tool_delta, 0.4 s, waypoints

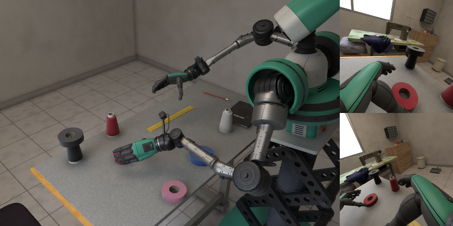R -7 682 1242, -35 57 -75, -94 -18 30, 96, tips 15 -17 120, 21 110 121, 4 111 123, -12 112 119, -28 110 99. L -159 795 984, -59 61 54, 75 17 64, 96, tips 15 16 121, 21 -109 122, 4 -110 124, -13 -110 120, -27 -106 101. Camera 1615, 0 53 85, 100 -1 0

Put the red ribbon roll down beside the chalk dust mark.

R500500500t499499500i500499500m500500500r500499500l500500500 L497503543t500500500i500500500m500500500r500500500l499497498
